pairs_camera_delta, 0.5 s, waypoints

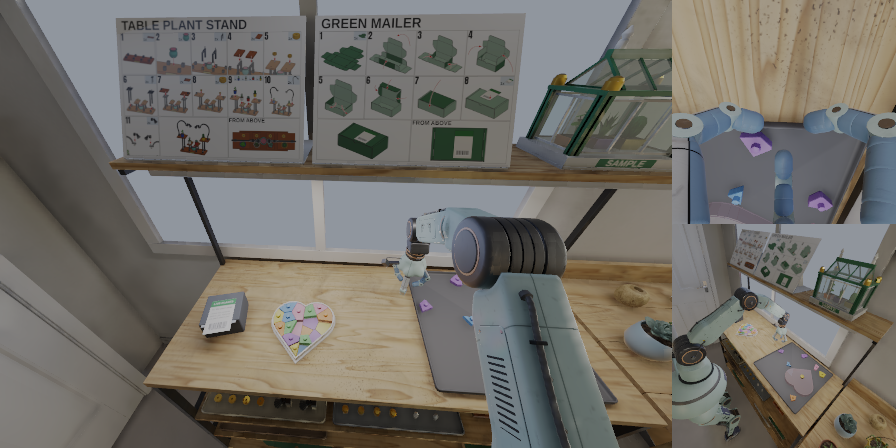R 253 223 808, 0 82 58, 51 -49 70, 40, tips 0 -29 133, 24 14 133, -24 14 133. Base. Camera 722, 0 -81 -58

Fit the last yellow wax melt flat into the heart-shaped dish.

position x=+192 y=-21 z=+32 rotation rx=-0.1 ry=-5.2 rz=-4.2 grip=-1 thumb thumb_x=+0 thumb_y=+0 thumb_z=+0 index index_x=+0 index_y=+0 index_z=+0 middle middle_x=-1 middle_y=+0 middle_z=+0 | base forward=+0 left=+0 turn_left=+0.0
